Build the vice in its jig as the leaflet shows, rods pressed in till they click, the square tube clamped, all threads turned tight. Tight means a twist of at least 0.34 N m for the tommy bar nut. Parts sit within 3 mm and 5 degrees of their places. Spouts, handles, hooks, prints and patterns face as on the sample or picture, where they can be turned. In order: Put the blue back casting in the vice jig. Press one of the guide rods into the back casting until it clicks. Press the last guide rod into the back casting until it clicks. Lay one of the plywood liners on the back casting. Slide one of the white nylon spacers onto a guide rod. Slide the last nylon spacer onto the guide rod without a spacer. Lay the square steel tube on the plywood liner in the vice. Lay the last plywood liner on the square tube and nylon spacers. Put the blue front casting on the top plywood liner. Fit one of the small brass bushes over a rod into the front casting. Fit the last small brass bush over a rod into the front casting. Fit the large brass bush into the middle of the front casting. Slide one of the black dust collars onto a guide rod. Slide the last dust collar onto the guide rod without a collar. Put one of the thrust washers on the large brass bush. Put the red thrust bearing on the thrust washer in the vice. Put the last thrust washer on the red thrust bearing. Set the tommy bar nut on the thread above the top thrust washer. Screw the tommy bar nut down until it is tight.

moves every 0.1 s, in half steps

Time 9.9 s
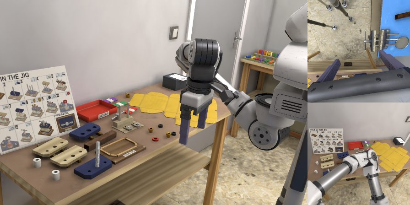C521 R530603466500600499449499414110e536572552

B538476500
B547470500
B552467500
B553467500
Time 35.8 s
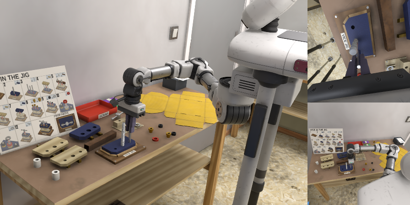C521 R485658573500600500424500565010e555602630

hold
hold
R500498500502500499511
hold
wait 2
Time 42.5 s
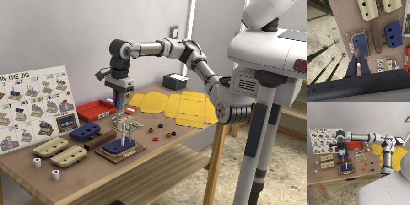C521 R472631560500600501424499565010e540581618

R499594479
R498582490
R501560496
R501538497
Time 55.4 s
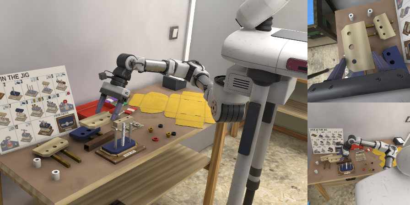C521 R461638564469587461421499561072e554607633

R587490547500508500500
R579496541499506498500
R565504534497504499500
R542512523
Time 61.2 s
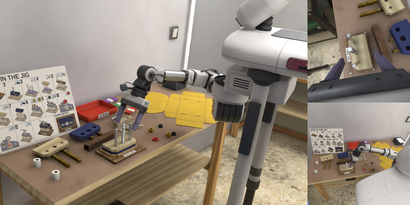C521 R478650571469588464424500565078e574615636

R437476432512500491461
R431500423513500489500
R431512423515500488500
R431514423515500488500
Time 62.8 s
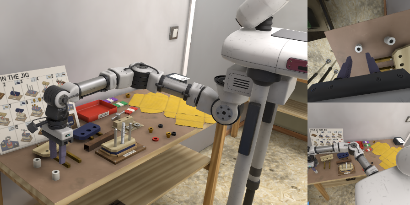C521 R425662511500600499424500565039e490599574

R492538495
R500520500500500500500
hold
R500500500
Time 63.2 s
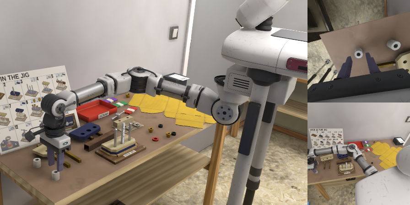C521 R424667511500600500424500565039e489602573

hold
R500502500
R500516500
R500530500
R500536500
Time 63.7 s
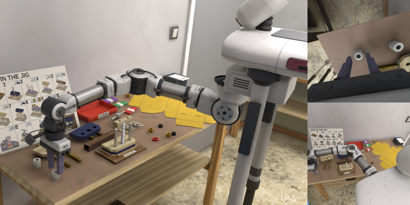C521 R424671511500600500424500565039e489603573

R500532500
R499520498
hold
hold
R501500502500500500461
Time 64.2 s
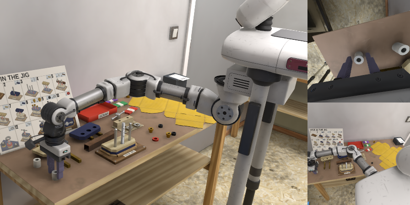C521 R424674510500600500424500565039e489606572

hold
hold
hold
hold
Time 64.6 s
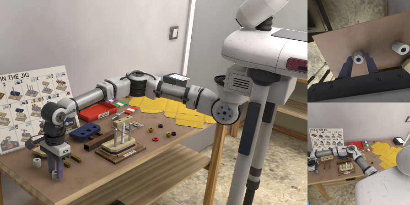C521 R424674511500600500424500565028e489606573

hold
hold
hold
R500484500
R503466503
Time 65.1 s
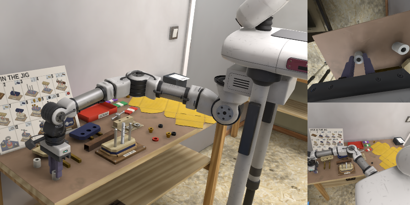C521 R424673511500600500424500565024e489605573

R511444513
R524432525
R542434546
R561444563
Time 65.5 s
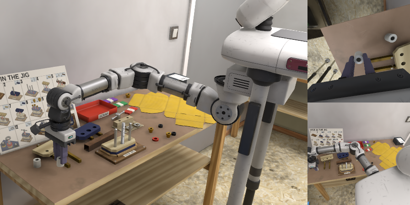C521 R429661516499600500424499565024e493598580

R572452574
R575458577e558474590
R575462577e563480586
R575464577
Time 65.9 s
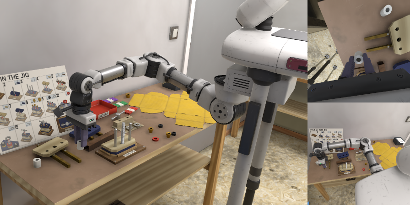C521 R444652531499600500424499565024e505592598

R575464577
R575462577
R575462577
R575462577
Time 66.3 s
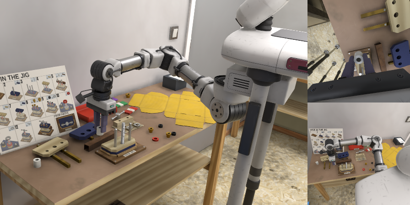C521 R459644547499600500424499565024e521587613

R573464578
R575464577
R575466577
R572472576
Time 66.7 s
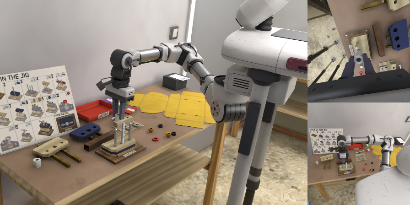C521 R475636562499600500424499565024e541584624

R562500565
R545528547
R525540527
R510534511
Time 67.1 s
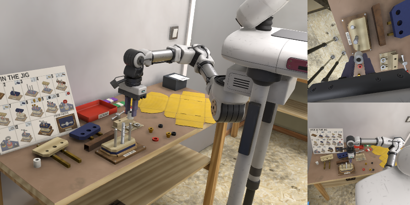C521 R484639572500600500424500565024e554588630

R503520501
hold
hold
hold
R500502500
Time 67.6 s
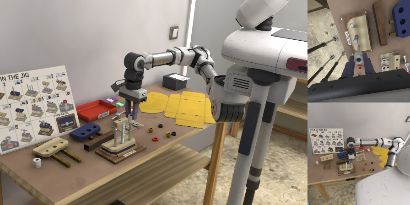C521 R485642573500600500424500565024e555589630

R500506500
R500510500
R500510500
R500510500499500503500
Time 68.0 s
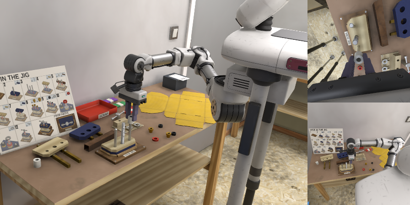C521 R485644573500600500424500565024e555589630

R500510500
hold
R500504500
hold
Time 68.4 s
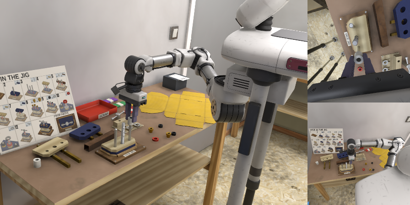C521 R485645573499600499424499565024e555590631

hold
hold
R500514500
R500528500
R500544500
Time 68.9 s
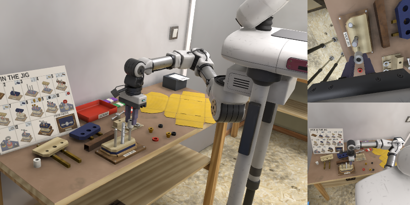C521 R485649573499600499424499565024e555592631

R500554500
R500558500
R500552500
R500538500
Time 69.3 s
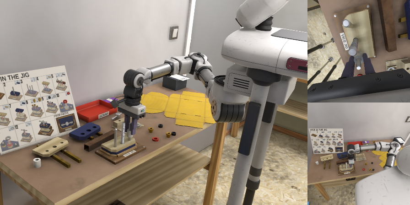C521 R485661573499600499424500565024e554596632

R501526502
R501518502
R500514500
R502510499
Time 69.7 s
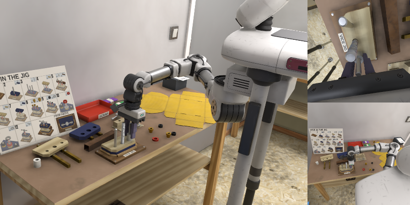C521 R485664573499600500424499565024e554599632

hold
hold
R500500500
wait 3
R500500500500500500511
hold
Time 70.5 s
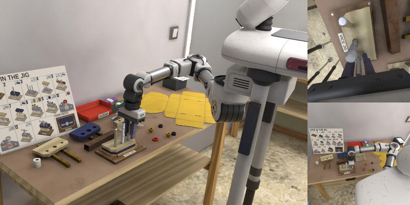C521 R485664573499600500424499565025e553599632

hold
hold
hold
hold
R500484500
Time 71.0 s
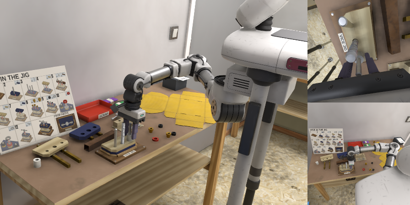C521 R485664573499600500424499565035e553599632

R501466502
R501440502
R498420501500500500504
R487404494
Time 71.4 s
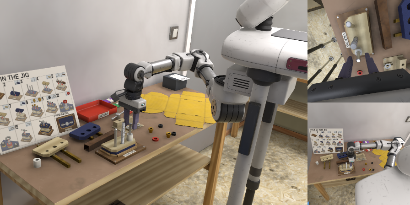C521 R484650573498600500424499565037e555593631

R473404484
R443436467501500497500
R417478454
R402512446
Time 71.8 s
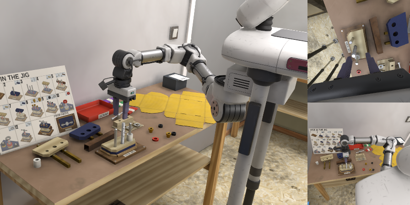C521 R471640566500600500424500565039e543586626

R402526446
R404532448
R402536446
R402538446
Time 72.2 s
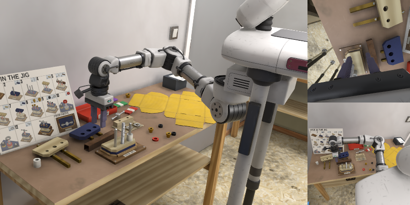C521 R451646555500600500424500565039e523588615

R402536446
R402536446
R402536446
R402536446
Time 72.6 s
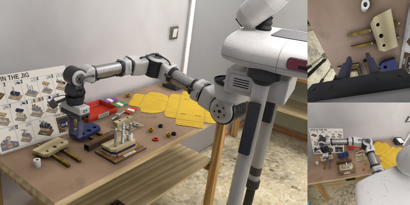C521 R431653544500600500424500565039e506593600

R400536447
R400538447
R402538448
R413538453
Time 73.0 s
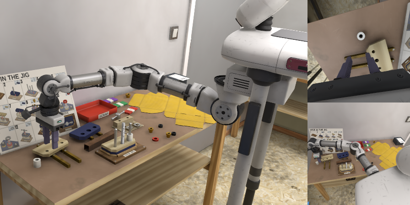C521 R412660533501600500424501565039e492600579

R426538461
R451536475
R472532487
R489520498
